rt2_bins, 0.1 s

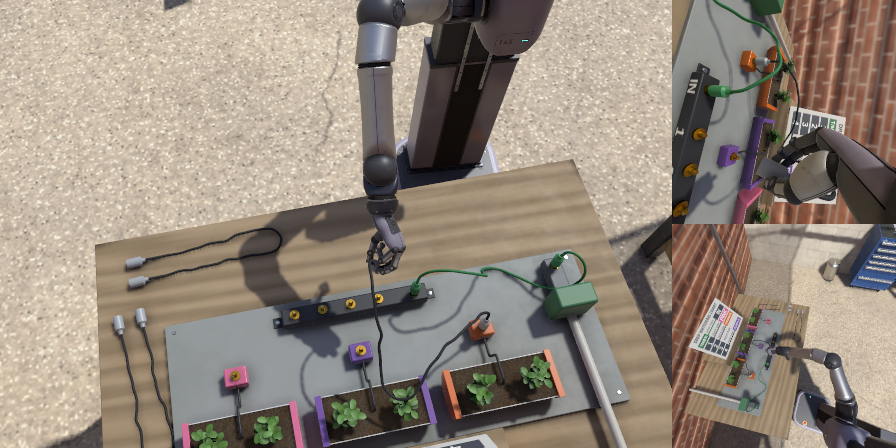R 616 -389 1039, 42 -50 -76, 78 63 2, 15, tips 12 24 105, 19 51 106, 5 52 105, -8 36 47. Base. Camera 1119 -522 2263, -44 4 -90, 11 99 0

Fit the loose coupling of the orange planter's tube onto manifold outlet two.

0 130 123 112 120 123 130 253 128 128 128 128 128 128 128 128 128 128 128 128 128 128 128
